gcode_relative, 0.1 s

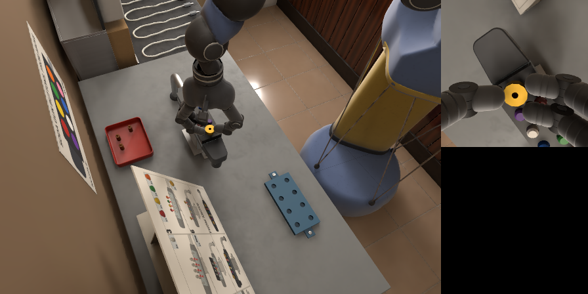R 610 -654 160, 4 6 -100, 15 -99 -6, 17, tips 0 -21 158, 15 19 160, -15 19 160. Base. Camera 992 -527 769, -49 -12 -86, -34 94 6

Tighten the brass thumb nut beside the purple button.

G91 G1 X0.4 Y-0.6 Z0.8 A0.3 B0.4 C-1.4 S10.6
M100 (thumb) 0.0 1.7 0.0
M100 (index) 0.0 -3.2 0.1
M100 (middle) 0.0 -3.2 0.0
